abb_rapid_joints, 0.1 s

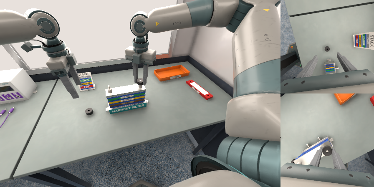R joints 124 44 -116 112 -68 81 111, 545 -243 172, 0 0 -100, -77 -64 0, 38. L joints 111 21 -99 93 110 -88 -31, 604 57 187, 0 0 -100, 98 -19 0, 84. Torso joints 589. Base. Head -26 43. Camera 129 -38 519, 65 -32 -69, -44 -90 0
T_ROB_R: MoveAbsJ [124.2,44.2,-116.3,112.1,-68.4,80.5,110.6], vmax, fine, tool0;
T_ROB_R: g_MoveTo 38.1;
T_ROB_L: MoveAbsJ [111.4,21.2,-99.2,93.1,109.6,-87.6,-31.3], vmax, fine, tool0;
T_ROB_L: g_MoveTo 83.7;
Set_torso [589.1];
Set_base [0.0,0.0,0.0];
Set_head [-26.2,43.1];

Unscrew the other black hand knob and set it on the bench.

T_ROB_R: MoveAbsJ [120.9,45.2,-111.8,112.1,-70.1,83.2,73.3], vmax, fine, tool0;
T_ROB_R: g_MoveTo 29.0;
T_ROB_L: MoveAbsJ [112.0,21.1,-98.8,92.4,110.2,-88.5,-31.6], vmax, fine, tool0;
Set_base [0.0,0.1,0.0];
